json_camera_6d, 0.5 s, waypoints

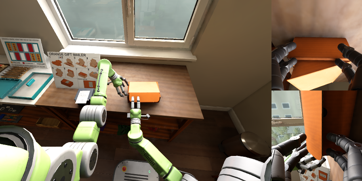R -2 72 737, -1 -73 68, 0 68 73, 40, tips 18 -28 147, 18 28 147, -18 28 147, -18 -28 147. L -82 -5 814, 43 57 71, 0 -78 63, 84, tips 18 50 146, 18 -50 147, -18 -52 146, -18 49 146. Base. Head 5 51. Camera 710, 0 -63 -78
{"right": {"position": [-0.002, 0.072, 0.737], "rotation": [1.000, -0.002, 0.007, -0.004, 0.681, 0.732], "gripper": 0.040, "thumb": [0.018, -0.028, 0.147], "index": [0.018, 0.028, 0.147], "middle": [-0.018, 0.028, 0.147], "ring": [-0.018, -0.028, 0.147]}, "left": {"position": [-0.082, -0.005, 0.814], "rotation": [-0.905, 0.269, 0.330, -0.003, -0.780, 0.626], "gripper": 0.084, "thumb": [0.018, 0.050, 0.146], "index": [0.018, -0.050, 0.147], "middle": [-0.018, -0.052, 0.146], "ring": [-0.018, 0.049, 0.146]}, "base": [0.000, 0.000, 0.000], "head": [0.090, 0.890]}

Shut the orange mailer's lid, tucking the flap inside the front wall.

{"right": {"position": [-0.001, 0.071, 0.739], "rotation": [1.000, -0.004, 0.007, -0.003, 0.685, 0.729], "gripper": 0.028, "thumb": [0.018, -0.022, 0.147], "index": [0.018, 0.023, 0.147], "middle": [-0.018, 0.023, 0.147], "ring": [-0.018, -0.022, 0.147]}, "left": {"position": [-0.082, 0.005, 0.824], "rotation": [-0.912, 0.263, 0.314, -0.004, -0.773, 0.634], "gripper": 0.084, "thumb": [0.018, 0.050, 0.146], "index": [0.018, -0.050, 0.147], "middle": [-0.018, -0.048, 0.147], "ring": [-0.018, 0.050, 0.147]}, "base": [0.000, 0.000, 0.000], "head": [0.088, 0.889]}
